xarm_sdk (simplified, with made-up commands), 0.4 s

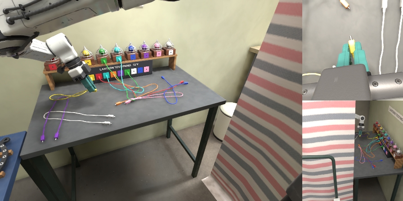R 693 191 924, -14 -36 -92, -93 36 0, 11. Base. Camera -33 187 1309, 76 -33 -56, -39 -92 1
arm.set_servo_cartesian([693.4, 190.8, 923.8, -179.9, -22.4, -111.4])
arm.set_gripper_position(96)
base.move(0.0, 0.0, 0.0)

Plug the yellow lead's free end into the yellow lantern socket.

arm.set_servo_cartesian([726.9, 186.5, 957.8, -179.9, -22.7, -82.1])
arm.set_gripper_position(0)
base.move(0.1, 0.0, 0.0)
